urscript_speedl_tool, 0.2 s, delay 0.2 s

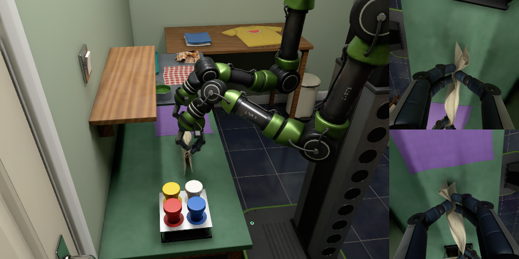R -36 691 1022, -2 100 0, 100 2 1, 0, tips 0 -10 142, 12 3 145, -12 3 144. L -17 690 856, -3 100 0, -99 -3 -16, 0, tips 0 9 141, 12 -5 144, -12 -4 144. Base. Camera 800, 0 58 82, 100 1 0

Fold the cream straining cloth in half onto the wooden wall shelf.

speedl(in_tool([-0.023, -0.050, -0.226, 0.28, -0.01, 0.03]), a=5) # right
rq_move(255) # right
set_thumb([0.000, 0.000, 0.000]) # right
set_index([0.000, 0.000, 0.000]) # right
set_middle([0.000, 0.000, 0.000]) # right
speedl(in_tool([0.018, 0.054, -0.225, -0.26, -0.02, -0.03]), a=5) # left
rq_move(255) # left
set_thumb([0.000, 0.000, 0.000]) # left
set_index([0.000, 0.000, 0.000]) # left
set_middle([0.000, 0.000, 0.000]) # left
set_base([0.000, 0.000, 0.00])
